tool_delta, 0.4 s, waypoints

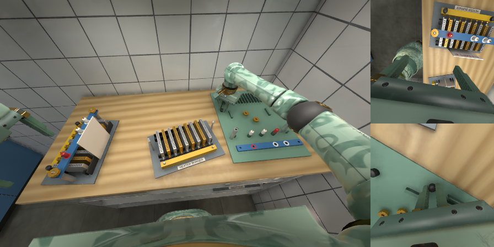R 202 486 472, 1 100 0, -76 1 65, 17. L -363 269 115, 0 100 1, 8 -1 100, 110. Base. Camera 517, 0 79 61, 100 0 0

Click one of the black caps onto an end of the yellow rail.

R565503449500500497483 L500500500 B500500500
